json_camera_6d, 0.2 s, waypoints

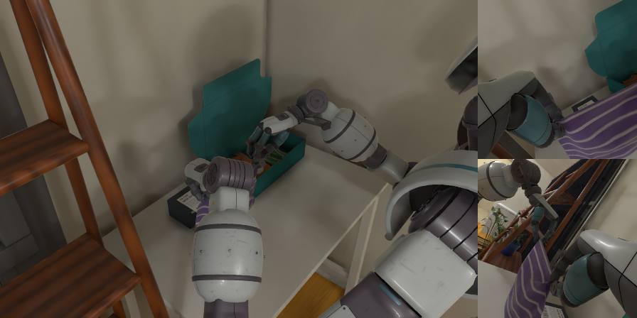R 61 -6 1262, -47 85 24, -71 -20 -68, 0, tips 22 53 151, 31 70 154, 6 65 152. L -94 96 1105, -4 61 79, 69 59 -42, 0, tips 22 -50 152, 29 -67 155, 7 -61 153. Base. Camera 999, -1 -81 -58
{"right": {"position": [0.061, -0.006, 1.262], "rotation": [0.528, 0.493, -0.692, -0.705, -0.200, -0.680], "gripper": 0.000, "thumb": [0.022, 0.053, 0.151], "index": [0.031, 0.070, 0.154], "middle": [0.006, 0.065, 0.152]}, "left": {"position": [-0.094, 0.096, 1.105], "rotation": [0.725, -0.524, 0.447, 0.687, 0.592, -0.421], "gripper": 0.000, "thumb": [0.022, -0.050, 0.152], "index": [0.029, -0.067, 0.155], "middle": [0.007, -0.061, 0.153]}, "base": [0.000, 0.000, 0.000]}

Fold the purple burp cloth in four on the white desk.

{"right": {"position": [0.051, 0.003, 1.273], "rotation": [0.535, 0.490, -0.688, -0.716, -0.169, -0.677], "gripper": 0.000, "thumb": [0.024, 0.069, 0.145], "index": [0.030, 0.055, 0.148], "middle": [0.006, 0.063, 0.151]}, "left": {"position": [-0.104, 0.103, 1.112], "rotation": [0.708, -0.520, 0.478, 0.702, 0.588, -0.401], "gripper": 0.000, "thumb": [0.024, -0.070, 0.144], "index": [0.029, -0.052, 0.148], "middle": [0.007, -0.056, 0.151]}, "base": [0.000, 0.000, 0.000]}
